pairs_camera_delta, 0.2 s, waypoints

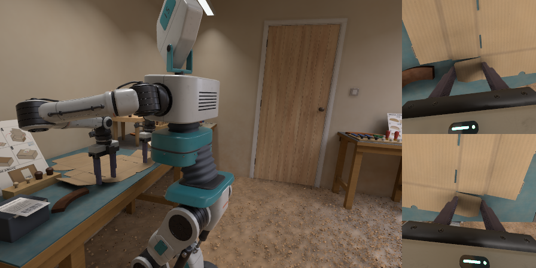R -308 150 1266, -6 98 18, 39 -14 91, 62. L -433 202 978, -3 98 21, 39 -18 90, 72. Base. Camera 434, 5 -98 -20

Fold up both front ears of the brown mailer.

R: position x=-4 y=-21 z=-18 rotation rx=-1.9 ry=-0.3 rz=+0.8 grip=-2 | L: position x=+7 y=-26 z=+9 rotation rx=+2.4 ry=+0.2 rz=-0.7 grip=-9 | base forward=+0 left=+0 turn_left=+0.0
